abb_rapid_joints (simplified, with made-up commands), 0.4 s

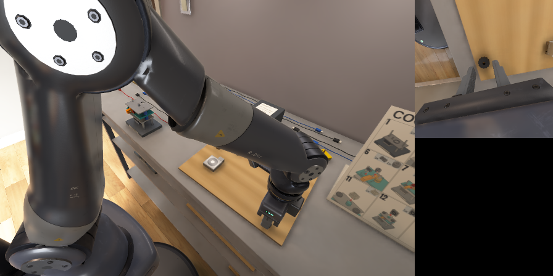R joints 43 33 92 0 55 -132, 371 -294 53, -1 1 -100, 100 -3 -1, 36. Torso joints 438. Base. Camera 99 -297 522, 60 44 -67, 59 -81 0
MoveAbsJ [43.4,32.9,92.3,0.1,55.3,-131.7], v10, fine, tool0;
g_MoveTo 36.3;
Set_torso [437.9];
Set_base [0.0,0.0,0.0];

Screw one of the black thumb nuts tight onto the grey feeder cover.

MoveAbsJ [43.3,34.0,92.9,-0.2,53.2,-131.6], v20, fine, tool0;
Set_base [0.0,-0.1,0.0];
